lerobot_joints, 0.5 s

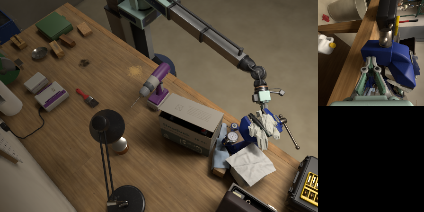R joints 6 87 239 239 -57 -40 -24, 1137 -238 55, 68 -62 -39, 28 -28 92, 0. Torso joints 650. Camera 1264 -961 1225, -42 32 -85, 72 69 -9
{"j1.pos": 6.0, "j2.pos": 87.1, "j3.pos": 239.1, "j4.pos": 239.1, "j5.pos": -56.8, "j6.pos": -40.3, "j7.pos": -23.8, "grip.pos": 0, "t1.pos": 650.2}

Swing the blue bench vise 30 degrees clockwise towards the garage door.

{"j1.pos": 6.3, "j2.pos": 87.1, "j3.pos": 245.0, "j4.pos": 245.0, "j5.pos": -56.8, "j6.pos": -39.9, "j7.pos": -23.8, "grip.pos": 0, "t1.pos": 650.2}
